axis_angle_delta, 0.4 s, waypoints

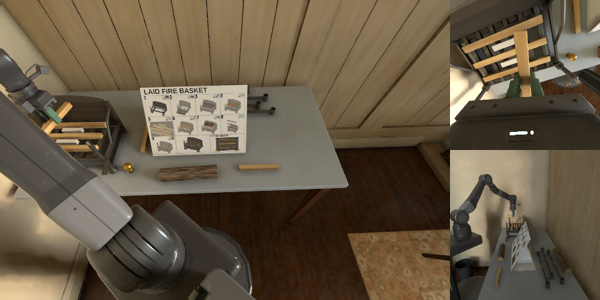R 668 -70 248, -1 0 -100, -90 -44 2, 19. Base. Camera -124 -56 810, 34 -43 -83, -78 -62 0

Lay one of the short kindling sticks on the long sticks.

position: 11.5 6.4 -5.4; rotation: 0.01 -0.03 1.00 14.0; gripper: 1.1
